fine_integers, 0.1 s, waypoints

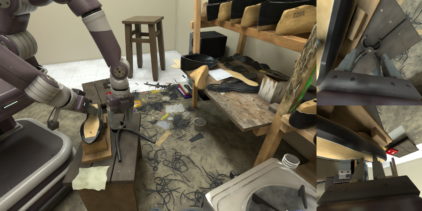R 286 248 395, -12 63 -77, -98 -18 0, 21. L 370 307 331, -6 -14 -99, 41 90 -15, 68. Camera 791 -96 785, -42 71 -56, 87 50 -3
28624,24844,39526,-20057,16637,7203,2100,36954,30670,33141,-6579,-30285,2320,6800

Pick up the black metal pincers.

28478,24806,38874,-20075,16752,7198,2100,36957,30713,33125,-6669,-30376,2133,6800
